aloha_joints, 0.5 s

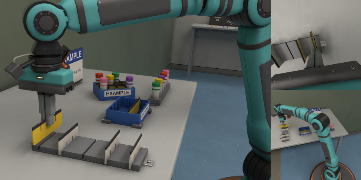R joints -27 15 86 0 79 128, 729 342 64, 0 0 -100, 98 -19 0, 1. Camera 492 958 342, 6 -95 -29, -100 -8 6
[-0.473, 0.268, 1.493, 0.000, 1.381, 2.230, 0.01]

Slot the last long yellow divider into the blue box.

[-0.428, 0.153, 1.576, -0.023, 1.430, 2.188, 0.00]
